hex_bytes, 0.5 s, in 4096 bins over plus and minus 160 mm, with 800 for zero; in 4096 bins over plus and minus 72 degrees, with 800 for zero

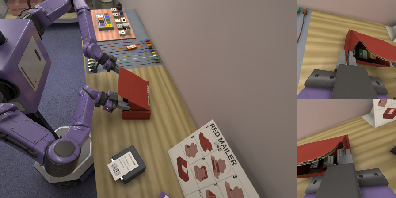R -45 723 502, 87 49 4, 4 2 -100, 2. L -91 702 735, 77 64 -5, 5 -15 -99, 12. Base. Camera 832, 7 79 61, 100 -9 0

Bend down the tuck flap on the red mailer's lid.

800800800800800800FFF8767197586455C565676B800800800
